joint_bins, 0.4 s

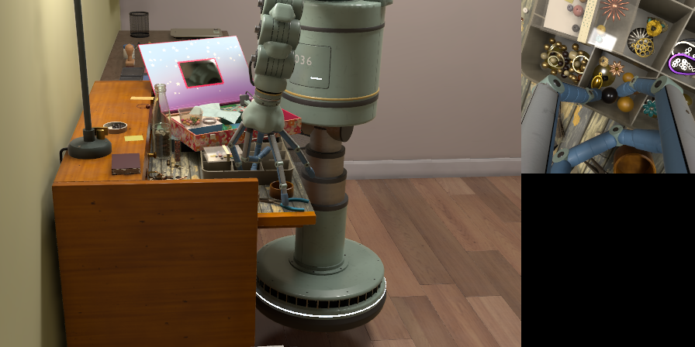R joints 16 30 -22 8 -11 20 -64, 575 91 15, 1 -17 -98, -14 98 -17, 182, tips 0 -22 192, 26 -8 193, 84 116 167, -84 115 167, 37 12 116. Torso joints 231. Camera 1848 879 641, -79 -48 -38, -52 85 2

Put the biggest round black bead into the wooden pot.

128 128 128 128 128 128 128 248 128 125 128 128 128 128 128 128 128 128 128 128 128 128 128 128
